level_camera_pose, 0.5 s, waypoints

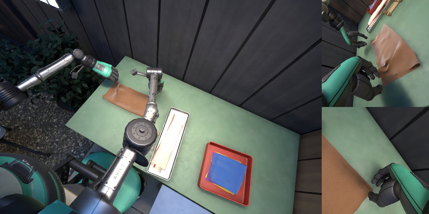R -12 747 447, -8 93 -37, 18 38 91, 21, tips 15 29 124, 21 65 126, 4 65 126, -13 65 122, -27 67 109. L -262 746 537, 18 96 20, -92 9 38, 22, tips 15 -29 124, 21 -65 125, 4 -65 125, -13 -65 121, -28 -67 109. Base. Camera 1560, 5 90 43, 100 -5 0
R497687362492593463518538591021t500500500i500500500m500500500r500500500l500500500 L434687384518596520408509538022t500500500i500500500m500500500r500500500l500500500 B500500500

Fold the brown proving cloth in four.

R496685361494593464513536592049t500484500i500516500m500515500r500516500l500515500 L434684383517596521407508536050t500515500i500485500m500485500r500485500l501487500
